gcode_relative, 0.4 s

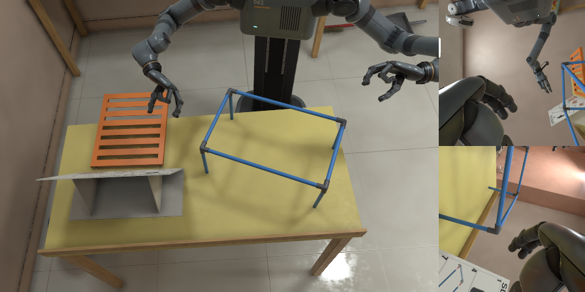R 544 -330 1033, 90 -2 -43, 7 99 10, 79, tips 16 -1 124, 28 94 125, 6 95 124, -13 40 66. L 418 339 1123, 71 -62 -34, 46 77 -44, 52, tips 16 -13 123, 27 -81 125, 6 -81 125, -13 -40 67. Base. Camera 1215 70 2051, -48 -15 -86, -20 98 -6

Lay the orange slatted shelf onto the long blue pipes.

T1 G91 G1 X-10.2 Y-32.9 Z-16.0 A-0.8 B10.6 C-11.7 S78.6
T2 G91 G1 X4.8 Y3.9 Z26.2 A-2.8 B13.5 C7.2 S51.5
